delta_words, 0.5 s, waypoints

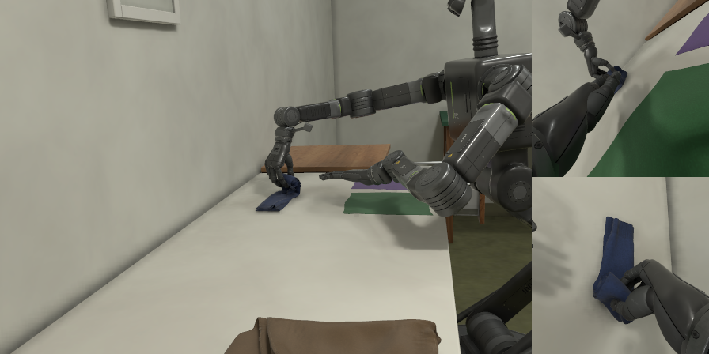R 46 399 1736, 24 94 24, -67 34 -66, 12, tips 15 32 124, 21 59 126, 4 59 125, -12 54 122, -28 56 109. L 223 431 1582, -40 87 27, 60 48 -65, 30, tips 55 -104 74, 26 -144 97, 4 -153 102, -18 -145 97, -40 -123 85. Base. Camera 1227, -1 21 98, 100 7 0

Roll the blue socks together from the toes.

R left 6 up 1 near 8 tipaway 4 ccw 8 tipright 3 close 3t500503499i500499500m500499499r500500500l500502500 L right 0t500500501i500500500m500500500r500500500l500500500 B500500500
